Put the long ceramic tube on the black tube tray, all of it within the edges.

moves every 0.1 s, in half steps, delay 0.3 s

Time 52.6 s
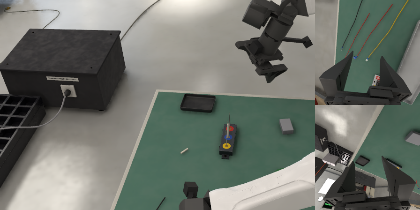C538 R547711536459590513534529411075 L481713396478591535594530481075

hold
R495498487499504506500
R486496469495508515500
R477496442491518527500
R468496416485526536488
R462498393482534541500
R455498379476540546482
R452506374474546548500
R449512376472550547484
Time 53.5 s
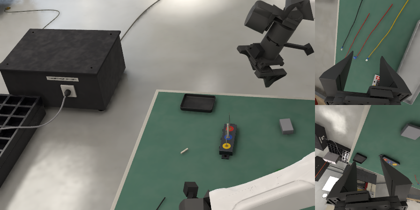C538 R545711528453587511530527408063 L481713396478591535594530481075

R447522387472554547500
R441534398473556545491
R437540416473556545500
R432544433473556545500
R433542458475552544500
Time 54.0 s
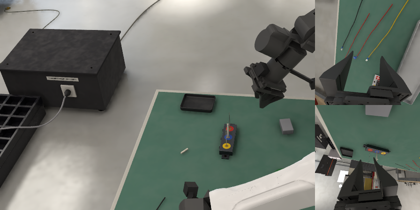C538 R539715502436576508508517402023 L481713396478591535594530481075

R434534483480546541500
R443518499483536535500
hold
R468496506
R479494504495512513500
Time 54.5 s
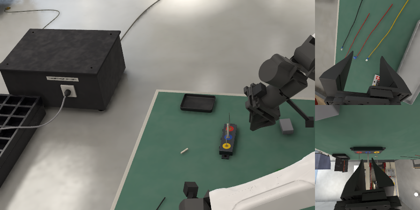C538 R532723494427567515485506401023 L481713396478591535594530481075

hold
hold
R487510505495508505500
R470516506488510508500
R449514508483512513500
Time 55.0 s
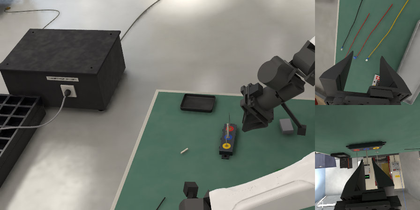C538 R528722493423561517478500402023 L481713396478591535594530481075

R431508511480516516500
R429502510
R433498507487506512500
R440490502492502511500
R453484501494500509500
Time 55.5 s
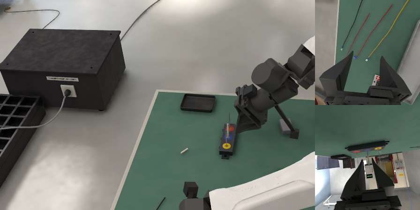C538 R523726496423560520472496404023 L481713396478591535594530481075

R466486497
hold
hold
R482490496499498504493
R484490491
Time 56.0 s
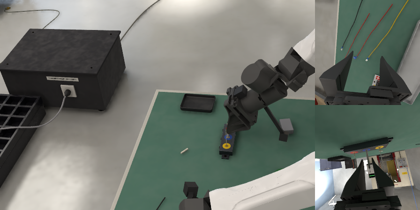C538 R518726497422559520470493405023 L481713396478591535594530481075

R483490484499496506493
hold
R484490487499496504497
hold
R486492489499498504497
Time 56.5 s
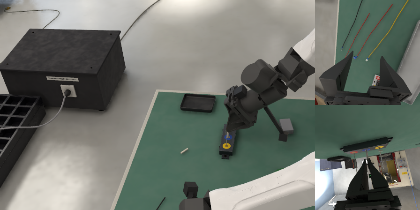C538 R518726497422559520471493405009 L481713396478591535594530481075

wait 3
R495480497500498502500
R504468503500500498500
R509454504
R511440504501500496500
R514428503
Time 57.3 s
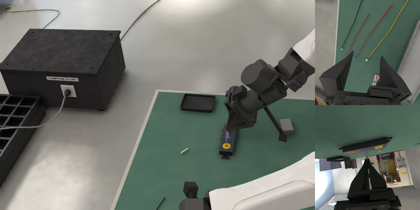C538 R517726496421559519471493405004 L481713396478591535594530481075

R514428503
R512432502
R510434500501500496500
R506434499500500500500
R500436498499500504500
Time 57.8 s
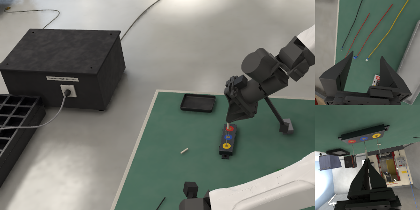C538 R518716497421558519471492405004 L481713396478591535594530481075

R500446498
hold
hold
hold
R499490506492508498500
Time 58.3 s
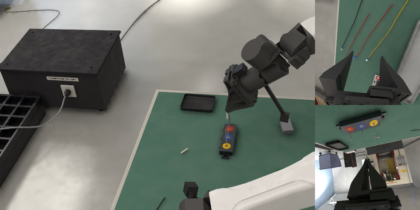C538 R517708496421558519471492405004 L481713396478591535594530481075

R491494515485516495500
R485494525473526493500
R479494533465534489500
R480500541460540486500
R486504540456540483500
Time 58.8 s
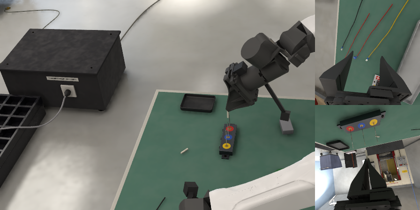C538 R517707497422559520469491405004 L481713396478591535594530481075

R491508537453540480500
R493508537453542480500
R493512537451542480500
R491514537451542480500
R491514537451542480500
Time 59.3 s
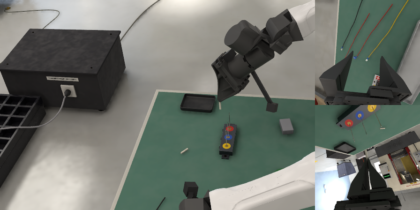C538 R512705507431568524446474420004 L481713396478591535594530481075

R490514539451542480500
R490514539451542482500
R491514537451542482500
R491516537451544482500
R489518536451544482500
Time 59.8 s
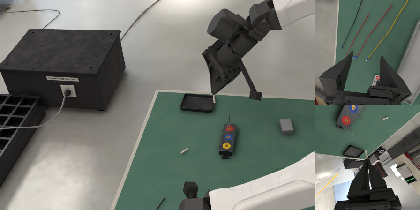C538 R509706516443579522427463443004 L481713396478591535594530481075

R487520534451544482500
R489520535451544482500
R491522535451544482500
R491522535451544482500
R491522535451544482500
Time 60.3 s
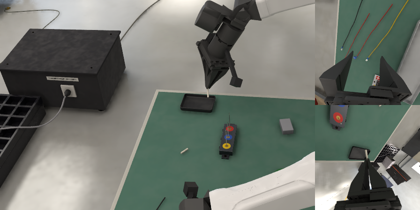C538 R506708524453587516414459468004 L481713396478591535594530481075

R489522533449544482500
R488524530448544483500
R491524527448544483500
R491526523448544483500
R492526519449544482500
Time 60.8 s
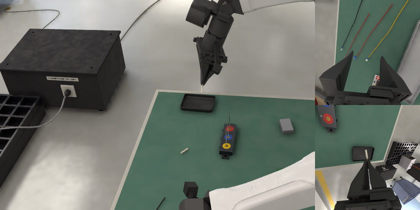C538 R502712533463593504407463502004 L481713396478591535594530481075

R491528516451546482500
R491530515451546482500
R491532513450546484500
R492532511448546483500
R492534511448548483500
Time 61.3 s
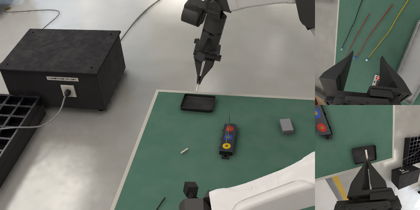C538 R500716539470595490409474531004 L481713396478591535594530481075

R492534509450546484500
R493542503456540487500
R494546499465534491500
R495540497
R495534495480516496500
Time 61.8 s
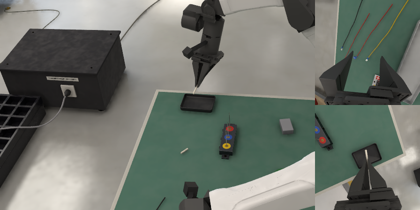C538 R500722542474593474417492556004 L481713396478591535594530481075

hold
hold
R493534505492512498500
R491546506492516498500
R492556509492520498500
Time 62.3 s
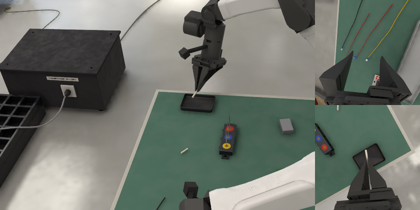C538 R499725541474591469422499563004 L481713396478591535594530481075

R495556507492520498500
R496556509494518499500
R498554510494514501500
R500550508494510499500
R503544505
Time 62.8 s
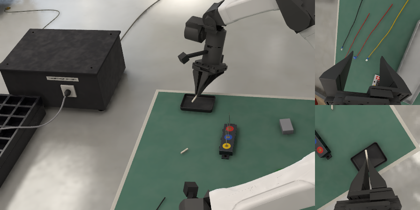C538 R499730541473591469426501567004 L481713396478591535594530481075

R504536503
hold
hold
hold
R502520502494504499510
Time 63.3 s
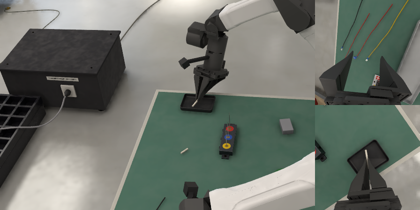C538 R500735542472591470428501570004 L481713396478591535594530481075

hold
R502520500493504496500
hold
R504514501
R509482498
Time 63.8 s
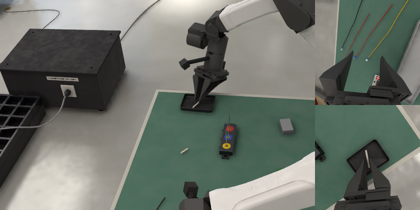C538 R500736542472591470428501570014 L481713396478591535594530481075

R515446497
R525412497495500497500
R528380502496496501535
R529356516
R531346529502494511540
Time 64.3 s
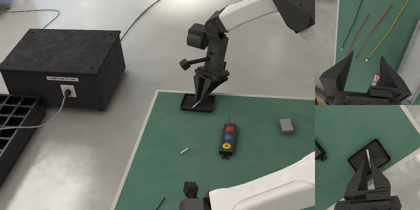C538 R501735541474591469428504570014 L481713396478591535594530481075

R533362541504498513527
R533388547504500511500
R530422535
R521448518501498506500
hold
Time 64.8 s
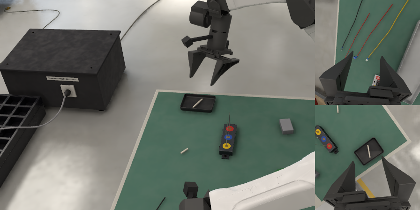C538 R504717546472591470428501570075 L481713396478591535594530481075

hold
hold
hold
hold
hold
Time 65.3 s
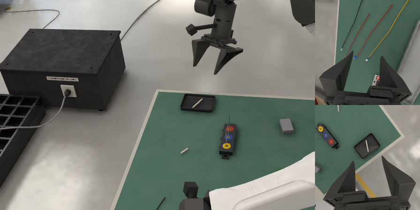C538 R507713550471591471429500570075 L481713396478591535594530481075

hold
hold
hold
hold
hold
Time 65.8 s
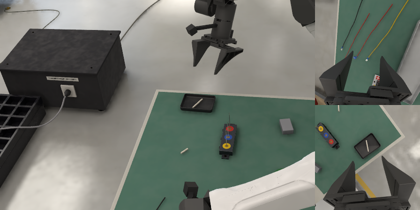C538 R507713550471591470429500570075 L481713396478591535594530481075

hold
hold
hold
hold
hold
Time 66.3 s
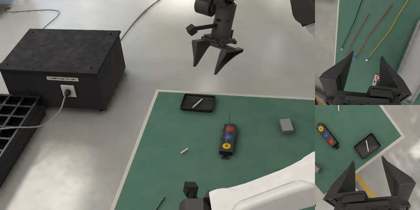C538 R507713550471591470429500570075 L481713396478591535594530481075

done
